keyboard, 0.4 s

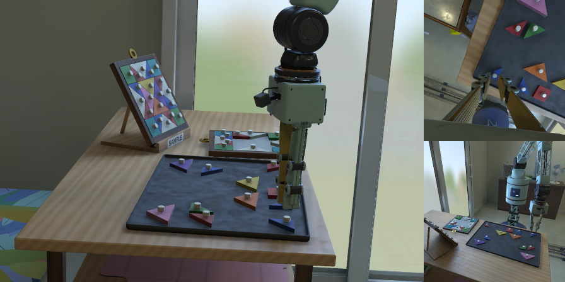R 177 459 1378, 0 100 0, -23 0 97, 25. Camera 1293, 1 25 97, 100 -4 0

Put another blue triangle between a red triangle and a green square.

> f29 w1
